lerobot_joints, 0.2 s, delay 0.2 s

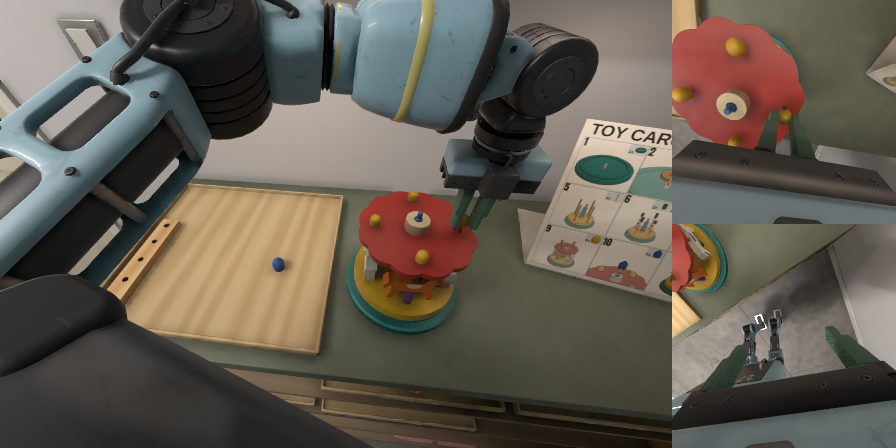R joints 143 56 -69 124 -48 115 -99, 300 -246 364, 0 0 -100, 0 -100 0, 110. L joints 134 1 -104 70 114 -84 81, 527 -37 195, 0 0 -100, 27 -96 0, 16. Torso joints 430. Base. Head 23 46. Camera 175 31 491, 64 27 -72, 39 -92 0
{"right_j1.pos": 142.8, "right_j2.pos": 55.5, "right_j3.pos": -68.8, "right_j4.pos": 123.9, "right_j5.pos": -47.9, "right_j6.pos": 114.7, "right_j7.pos": -98.7, "right_grip.pos": 100, "left_j1.pos": 133.9, "left_j2.pos": 1.3, "left_j3.pos": -104.2, "left_j4.pos": 70.0, "left_j5.pos": 113.6, "left_j6.pos": -84.4, "left_j7.pos": 80.7, "left_grip.pos": 15, "t1.pos": 430.2, "forward.pos": 0.0, "left.pos": 0.0, "turn_left.pos": 0.0, "pan.pos": 22.9, "tilt.pos": 45.9}

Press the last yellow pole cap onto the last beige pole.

{"right_j1.pos": 142.8, "right_j2.pos": 55.5, "right_j3.pos": -68.8, "right_j4.pos": 123.9, "right_j5.pos": -47.9, "right_j6.pos": 114.7, "right_j7.pos": -98.7, "right_grip.pos": 100, "left_j1.pos": 133.0, "left_j2.pos": 1.4, "left_j3.pos": -104.5, "left_j4.pos": 70.6, "left_j5.pos": 112.9, "left_j6.pos": -83.6, "left_j7.pos": 81.2, "left_grip.pos": 7, "t1.pos": 430.2, "forward.pos": 0.0, "left.pos": 0.0, "turn_left.pos": 0.0, "pan.pos": 22.9, "tilt.pos": 45.9}
